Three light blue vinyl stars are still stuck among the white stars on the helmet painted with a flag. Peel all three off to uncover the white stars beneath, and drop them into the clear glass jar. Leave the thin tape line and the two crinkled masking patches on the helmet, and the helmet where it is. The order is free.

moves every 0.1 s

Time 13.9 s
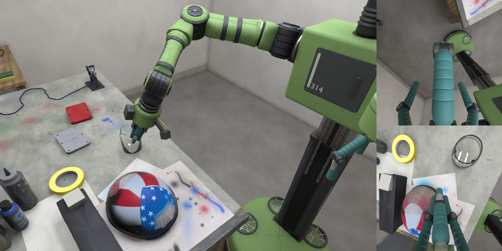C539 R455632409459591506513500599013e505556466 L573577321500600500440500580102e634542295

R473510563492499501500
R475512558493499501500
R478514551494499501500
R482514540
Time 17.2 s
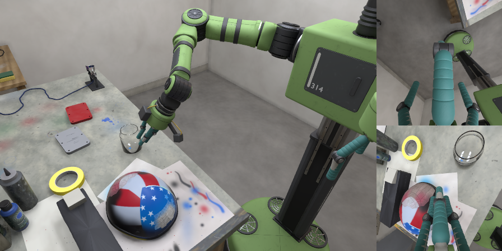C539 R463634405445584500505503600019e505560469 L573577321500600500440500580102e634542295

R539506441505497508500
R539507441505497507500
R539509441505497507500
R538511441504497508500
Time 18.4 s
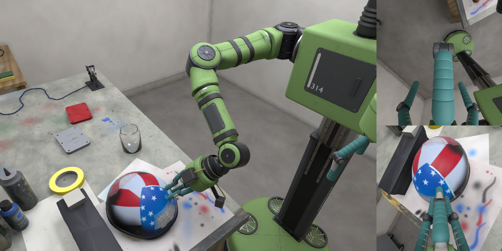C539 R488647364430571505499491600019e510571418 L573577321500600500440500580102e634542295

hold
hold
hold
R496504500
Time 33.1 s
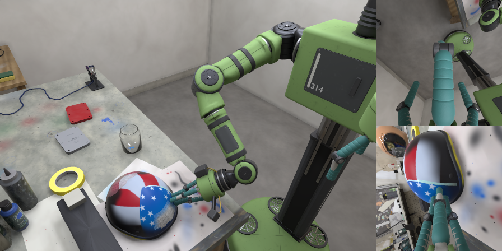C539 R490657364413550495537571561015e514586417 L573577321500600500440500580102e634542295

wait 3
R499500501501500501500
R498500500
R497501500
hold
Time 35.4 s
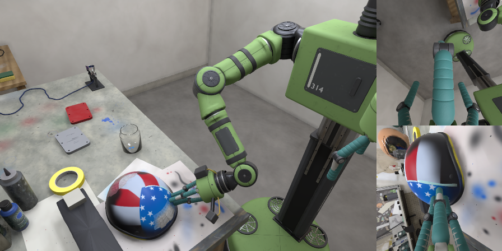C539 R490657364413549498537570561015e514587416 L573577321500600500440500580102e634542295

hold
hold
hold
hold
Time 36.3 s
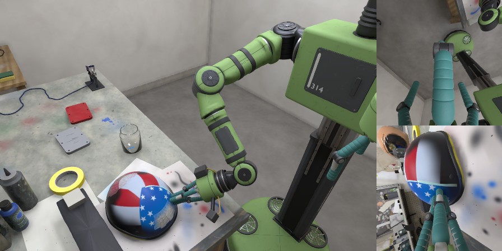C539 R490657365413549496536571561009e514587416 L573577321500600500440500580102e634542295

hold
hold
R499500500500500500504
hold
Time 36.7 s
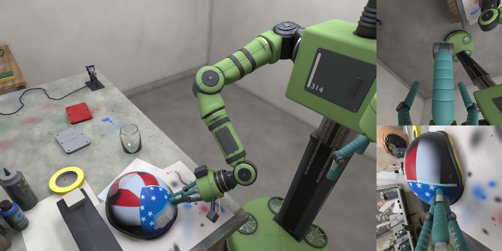C539 R490657365413549496536571561012e514587416 L573577321500600500440500580102e634542295

hold
R498500500
R498500500500500500497
hold
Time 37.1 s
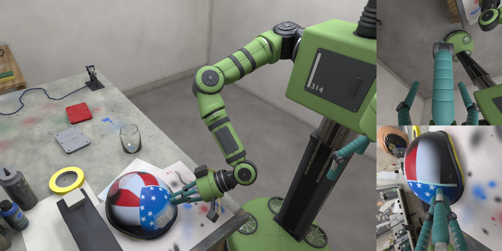C539 R490657365413549495536571561010e514587416 L573577321500600500440500580102e634542295

hold
R499501500
hold
hold
hold
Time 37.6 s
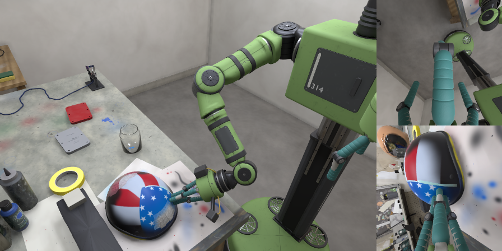C539 R490657365413549495536571561010e514587416 L573577321500600500440500580102e634542295

hold
R500500500
hold
R501500500
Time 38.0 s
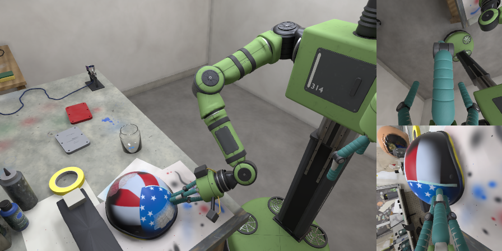C539 R490657365413549495536571561010e514587416 L573577321500600500440500580102e634542295

R501499500
R502499500
R504498500
R505497500
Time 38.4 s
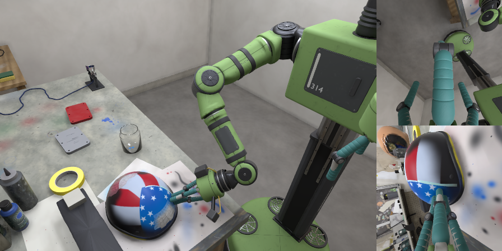C539 R490657365413549496536571561010e514587416 L573577321500600500440500580102e634542295

R507497500
R507497500
hold
R503498500
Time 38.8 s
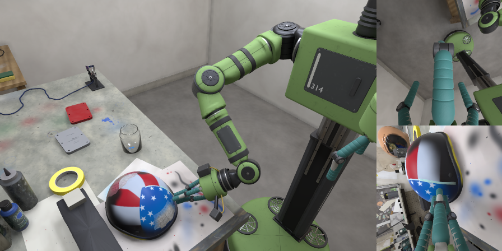C539 R492656365413549495536571561010e514586416 L573577321500600500440500580102e634542295

hold
hold
hold
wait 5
R500500500485509499506e500499500
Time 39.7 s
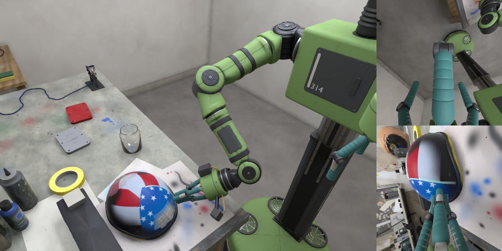C539 R492655365413549495536571561010e514586416 L573577321500600500440500580102e634542295

R500500500469518498500e500501501
R500500500452527497500e500501501
R500500500443532497500e500502501
R500500500441533497500e500501501
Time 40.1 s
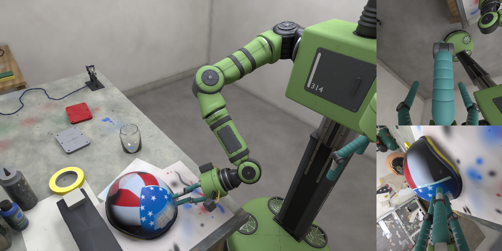C539 R492655365413549496548587512016e514586416 L573577321500600500440500580102e634542295

R500500499444531497500e500500500
R500500497458521497500e500497498
R500501494474511498500
R499502491487501498500
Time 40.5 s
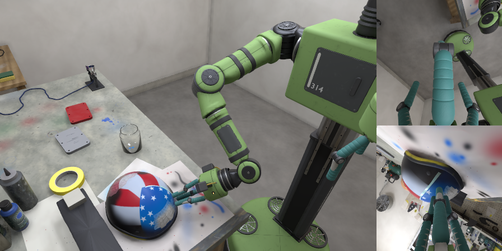C539 R492655364413549494548580464016e514586416 L573577321500600500440500580102e634542295

R497503490494497499500
R496503492496496499500
R495503495498496499500
hold
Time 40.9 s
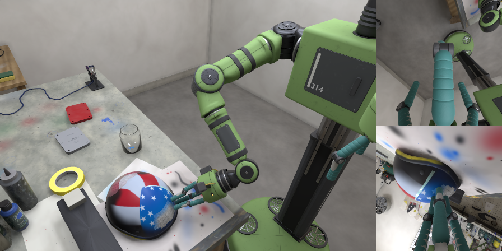C539 R491656361414550488550578462016e514586416 L573577321500600500440500580102e634542295

hold
hold
hold
R499500501499500501500
R499501501499499502500
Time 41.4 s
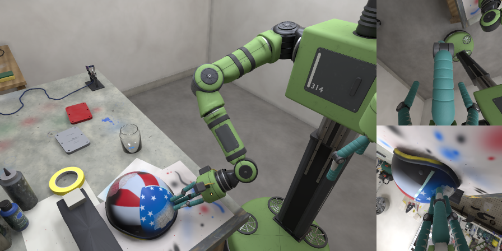C539 R491656361414550487551578463016e513585417 L573577321500600500440500580102e634542295

R498502501
R498502500e501500498
Re501498497
R498501499
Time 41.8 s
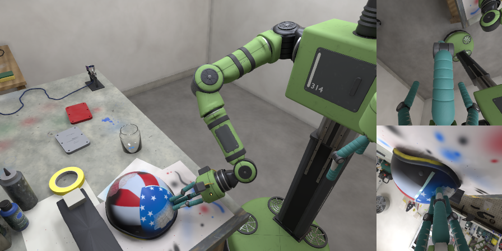C539 R490657361414549486550578462016e513586417 L573577321500600500440500580102e634542295

hold
hold
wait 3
R499500500500501500500
R499500500501502500500
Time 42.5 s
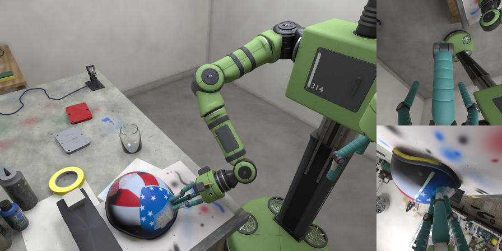C539 R490657361414549486550578462016e514585416 L573577321500600500440500580102e634542295

R500500500502503501500
R500500500502504501500
R500501500
hold
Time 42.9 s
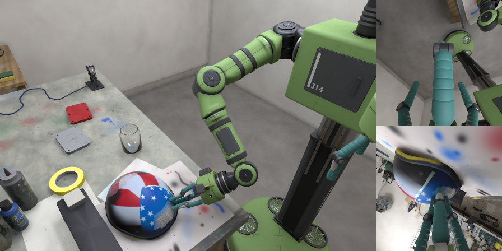C539 R490657361413548491548579462016e515586415 L573577321500600500440500580102e634542295

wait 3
R500501501
hold
R499500502
R499500503
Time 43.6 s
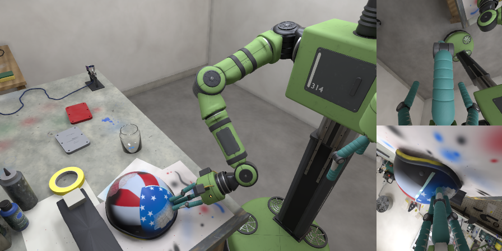C539 R490657361413548491548579462016e515586415 L573577321500600500440500580102e634542295

R499500503
R499500503501501500500
R499500503
R499500503
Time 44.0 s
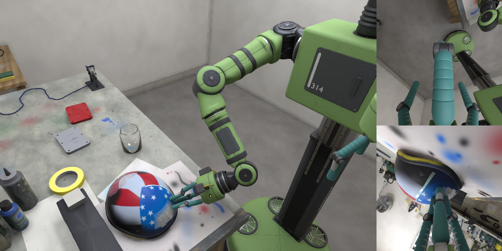C539 R490657362413548491548579462016e514586415 L573577321500600500440500580102e634542295

R499500503501501500500
hold
R499500503501502500500
hold
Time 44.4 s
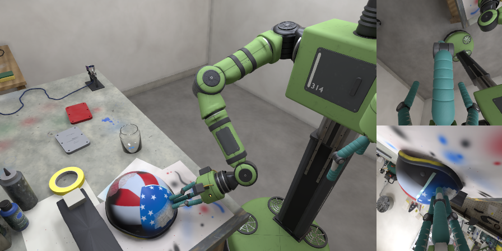C539 R490657363413548492547580462016e514586415 L573577321500600500440500580102e634542295

hold
hold
hold
hold
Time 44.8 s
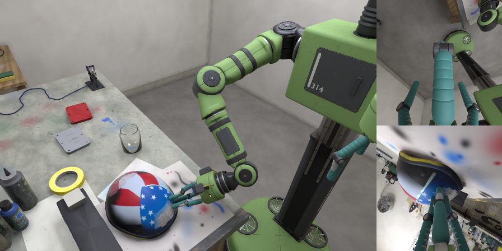C539 R490657363413548493547580462016e515586415 L573577321500600500440500580102e634542295

R500500502
R500500503
hold
R499499503
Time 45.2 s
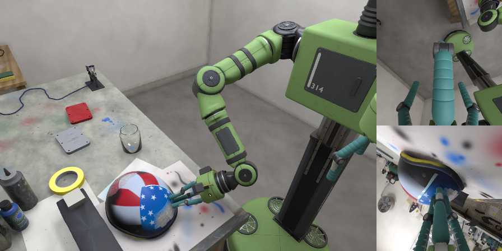C539 R490657364413548494547580462016e514586415 L573577321500600500440500580102e634542295

hold
hold
hold
hold
hold
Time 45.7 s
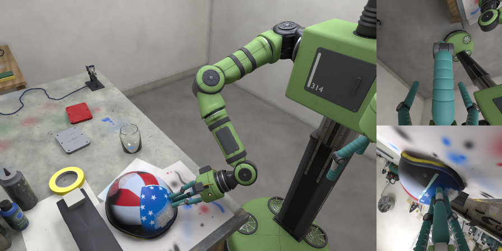C539 R490657364413548494547580462016e514586416 L573577321500600500440500580102e634542295

hold
R500500500499500501500
R500500501499500503500
R500501501499500504500
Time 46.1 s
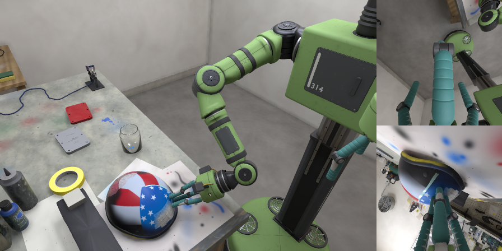C539 R490657364412548493546580462016e514586416 L573577321500600500440500580102e634542295

R499500501500499504500
R499500501500499504500
R499499502500499504500
hold
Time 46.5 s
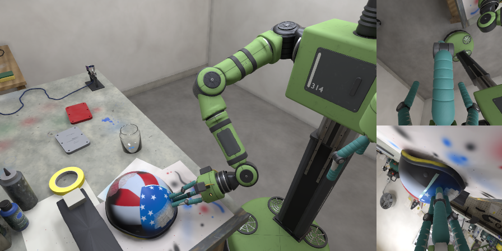C539 R490657364410544492543582462016e515587415 L573577321500600500440500580102e634542295

R499499502499500503500
hold
hold
hold
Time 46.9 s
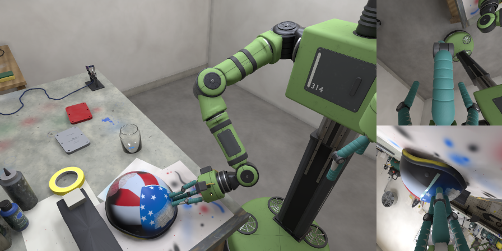C539 R490657364409542492541582461016e515588415 L573577321500600500440500580102e634542295

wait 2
R499500501
R498499501
R498498502
R497497502
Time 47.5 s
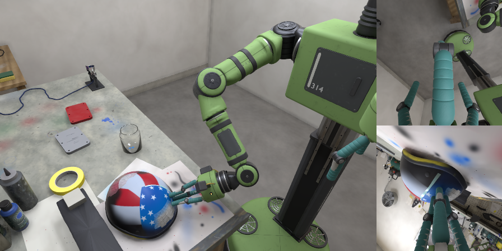C539 R490656365409541492541582461016e515587415 L573577321500600500440500580102e634542295

R497497503
R497497502
R497498502
hold
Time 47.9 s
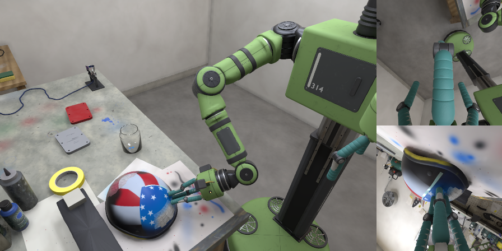C539 R489655365409541492541582461016e514587416 L573577321500600500440500580102e634542295

hold
hold
hold
R500500501
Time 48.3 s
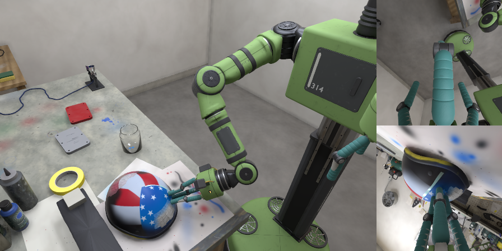C539 R489655365409542492541582461016e514586416 L573577321500600500440500580102e634542295

R501500501
R503499501501500500500
R505500501505499499500
R508500501509498498500
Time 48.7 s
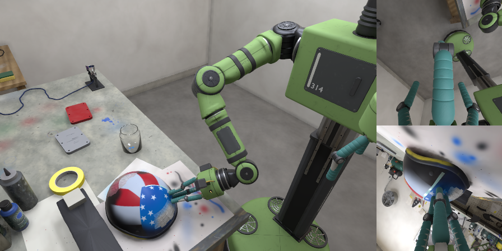C539 R490655366410542493542583463016e514586416 L573577321500600500440500580102e634542295

R509501502513497497500
R507502503517496497500
R505502502532488498500
R502502501547478500500
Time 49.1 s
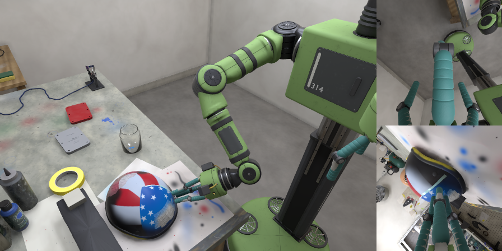C539 R492656367411545496546588485016e515585414 L573577321500600500440500580102e634542295

R501501500561470501500
R500500500567466503500
R500500500570464503500e510478479
R500499500567465503500e507485486
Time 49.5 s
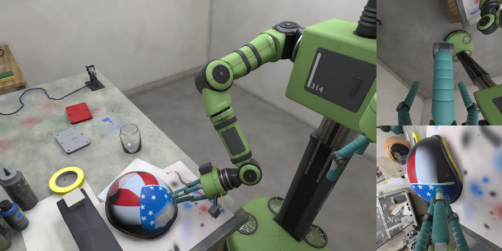C539 R492656366411546496535573558016e517578408 L573577321500600500440500580102e634542295

R500499501551474502500
hold
hold
R500500500
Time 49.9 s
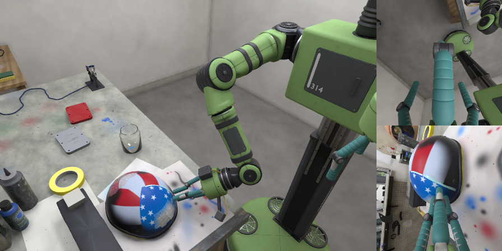C539 R492656367411546496521548585016e518575406 L573577321500600500440500580102e634542295

hold
hold
R500501501494503500509
R500502501488506499500
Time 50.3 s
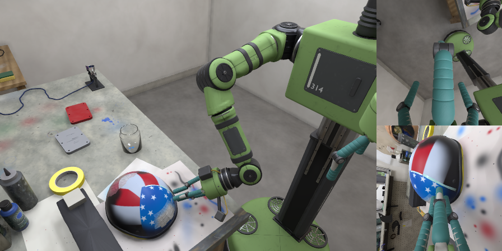C539 R492656367411546496522550584022e518575406 L573577321500600500440500580102e634542295

R499503502483508499500
R499503502481509499500
R498503502480510499500
R498503502480510499500
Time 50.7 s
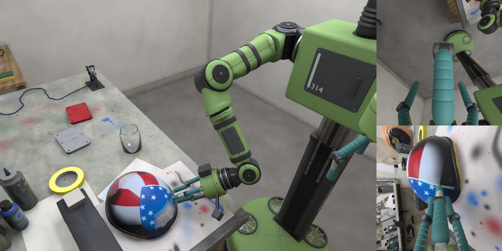C539 R492657367411546496530565570025e517578408 L573577321500600500440500580102e634542295

R497502501482509499500
R498502500485507499500
hold
hold
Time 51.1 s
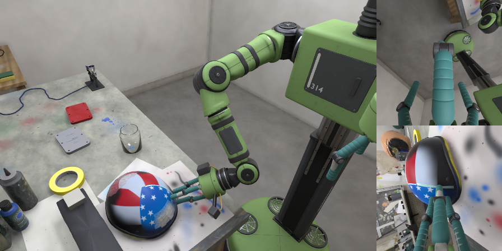C539 R491657368412546495536574557025e516580410 L573577321500600500440500580102e634542295

R500500500498501500500
hold
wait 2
R499500500500500501500
R498500501
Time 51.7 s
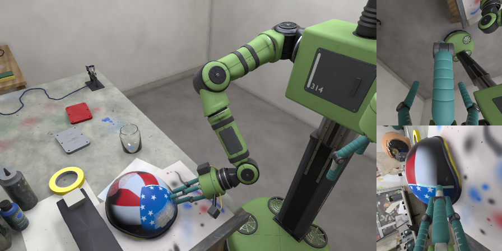C539 R491657368411546495536575556025e516580410 L573577321500600500440500580102e634542295

R497501501
R497501500
R497501500
R498501500
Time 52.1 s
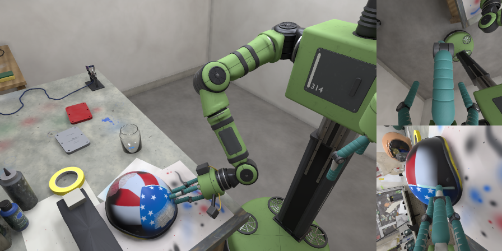C539 R490657368411545495535575556025e516580410 L573577321500600500440500580102e634542295

hold
R499501500
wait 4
R499500500501500500500
R499501500501501500495
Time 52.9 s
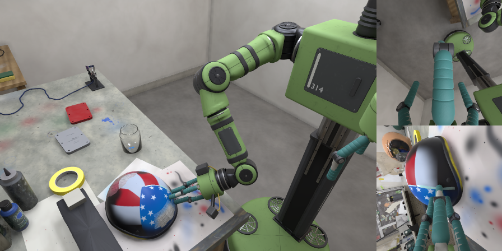C539 R490658368411545495535575556025e516580410 L573577321500600500440500580102e634542295

hold
hold
hold
hold
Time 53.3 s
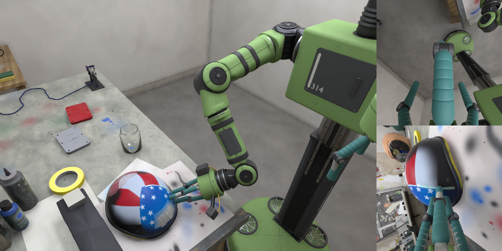C539 R490658368411545496536574556020e516580410 L573577321500600500440500580102e634542295

hold
hold
hold
hold
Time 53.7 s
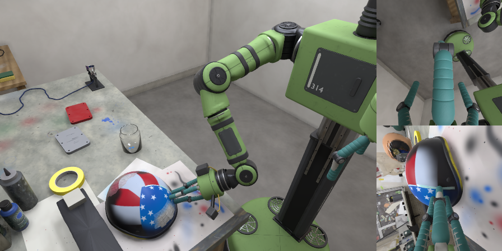C539 R490658368411545496536574556020e516580410 L573577321500600500440500580102e634542295

hold
R499501502500499500500
hold
R499500502500499500504
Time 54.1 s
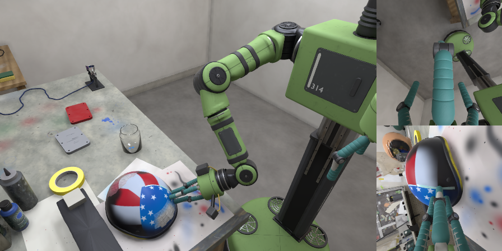C539 R490658368411545496535575557020e516580410 L573577321500600500440500580102e634542295

hold
R499500501
hold
hold
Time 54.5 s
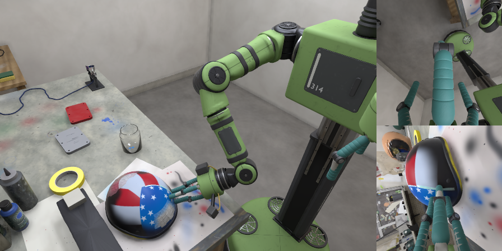C539 R490658368411545495535574557024e516580411 L573577321500600500440500580102e634542295

hold
hold
hold
hold
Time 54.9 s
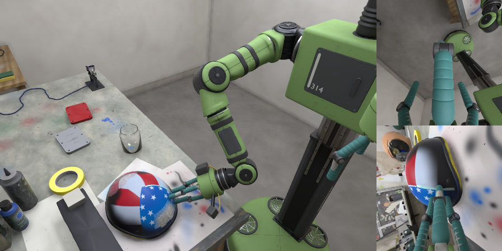C539 R490658368411545495535574557025e516580411 L573577321500600500440500580102e634542295

hold
hold
hold
hold
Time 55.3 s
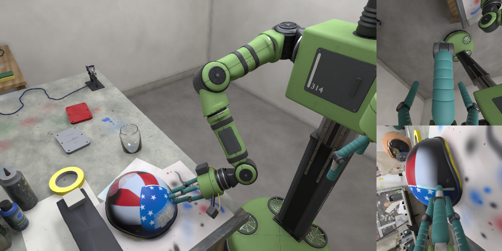C539 R490658368411545495535574557025e516580411 L573577321500600500440500580102e634542295

hold
hold
hold
hold
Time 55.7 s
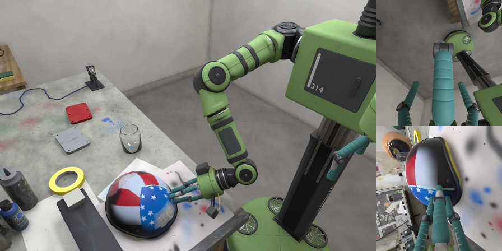C539 R490658368411545495535574557025e516580411 L573577321500600500440500580102e634542295

hold
hold
hold
hold
